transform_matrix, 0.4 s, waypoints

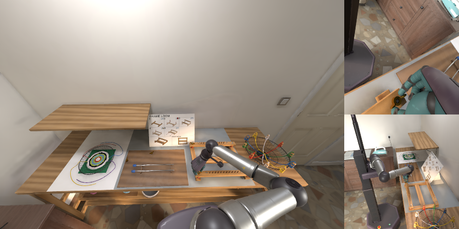R 381 -121 83, 5 -16 -99, -32 93 -17, 13, tips 15 27 124, 15 67 126, 6 43 74, -10 40 66, -21 39 60. Base. Camera 27 135 888, 78 -15 -60, -19 -98 0
matrix: -0.945 -0.324 0.052 0.381 -0.328 0.931 -0.161 -0.121 0.004 -0.169 -0.986 0.083; gripper: 0.013; thumb: 0.015 0.027 0.124; index: 0.015 0.067 0.126; middle: 0.006 0.043 0.074; ring: -0.010 0.040 0.066; little: -0.021 0.039 0.060
base: 0.000 0.000 0.000

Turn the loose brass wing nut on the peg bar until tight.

matrix: -0.944 -0.327 0.054 0.380 -0.331 0.930 -0.161 -0.120 0.002 -0.170 -0.985 0.082; gripper: 0.011; thumb: 0.016 0.028 0.124; index: 0.014 0.066 0.126; ring: -0.010 0.040 0.065
